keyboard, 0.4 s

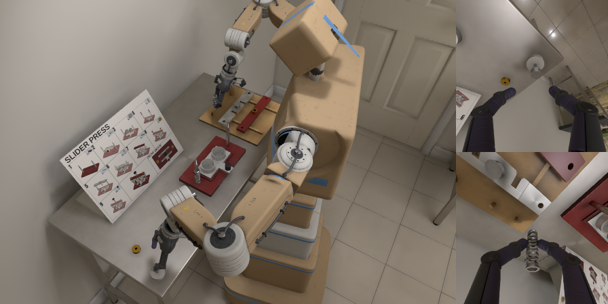R -49 1080 1199, -32 95 -2, 7 0 -100, 14, tips 0 -15 146, 0 16 146. L -222 1103 521, -41 91 -9, 21 0 -98, 56, tips 0 37 146, 0 -36 147. Base. Camera 1200, 0 76 65, 100 0 0

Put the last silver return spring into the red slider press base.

R> d27 r55 s75 q13 x14 L> x1
